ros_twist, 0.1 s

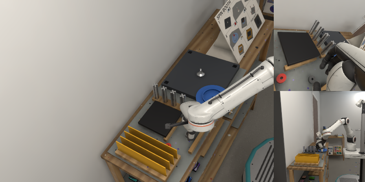R 524 401 76, 3 2 -100, 60 -80 0, 27, tips 23 31 157, 24 97 157, 9 62 105, -14 57 94, -30 55 85. Base. Camera 158 1031 1159, 47 -48 -74, -81 -57 -15

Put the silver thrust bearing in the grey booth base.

twist: {linear: {x: -0.006, y: 0.018, z: -0.029}, angular: {x: 0.00, y: 0.09, z: -0.59}}
gripper: {position: 0.023}
thumb: {thumb_x: 0.000, thumb_y: 0.000, thumb_z: 0.000}
index: {index_x: 0.000, index_y: 0.000, index_z: 0.000}
middle: {middle_x: 0.000, middle_y: 0.000, middle_z: 0.000}
ring: {ring_x: 0.000, ring_y: 0.000, ring_z: 0.000}
little: {little_x: 0.000, little_y: 0.000, little_z: 0.000}
cmd_vel: {linear: {x: 0.000, y: 0.000}, angular: {z: 0.00}}
